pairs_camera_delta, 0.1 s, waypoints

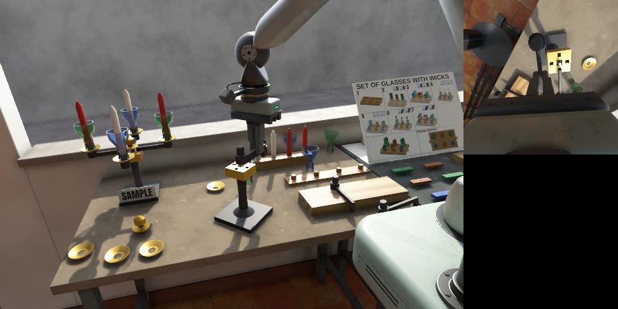R 61 -17 719, 7 91 40, -78 -20 60, 7. Base. Camera 488, -7 -91 -40

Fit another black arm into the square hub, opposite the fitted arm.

position x=+0 y=+0 z=-1 rotation rx=+0.1 ry=+0.7 rz=+0.2 grip=-7 | base forward=+0 left=+43 turn_left=-0.1
